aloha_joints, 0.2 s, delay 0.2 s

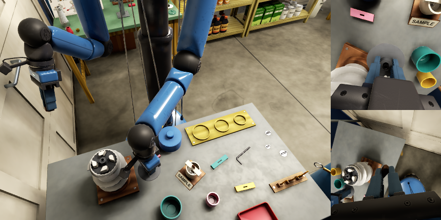R joints 14 -7 144 0 -111 -155, 403 -298 1134, 42 -10 -90, -60 -78 -19, 15. L joints -23 20 73 0 -92 157, 522 24 924, 1 0 -100, 73 68 1, 26. Torso joints 831. Base. Camera 779 124 1620, -60 -6 -80, -6 100 -3
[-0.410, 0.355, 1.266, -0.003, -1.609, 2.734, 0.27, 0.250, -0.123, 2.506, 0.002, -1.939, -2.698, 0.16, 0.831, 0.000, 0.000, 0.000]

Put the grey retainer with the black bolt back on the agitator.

[-0.459, 0.449, 1.429, -0.004, -1.872, 2.739, 0.00, 0.253, -0.124, 2.506, 0.004, -1.938, -2.699, 0.10, 0.831, 0.000, 0.000, 0.000]
